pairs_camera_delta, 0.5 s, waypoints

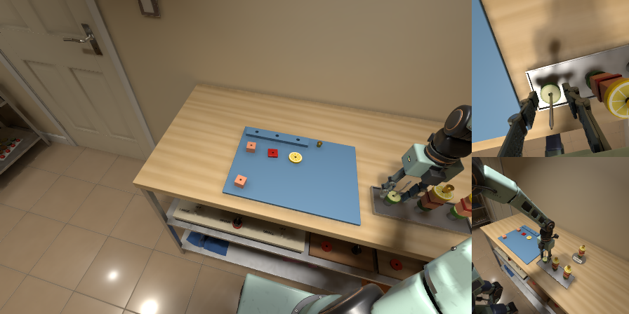R 476 110 675, 0 63 78, 97 20 -16, 50. Base. Camera 659, 0 -63 -78

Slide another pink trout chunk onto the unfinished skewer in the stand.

position x=-12 y=-57 z=-68 rotation rx=+0.1 ry=+0.4 rz=+0.3 | base forward=+0 left=+0 turn_left=+0.0
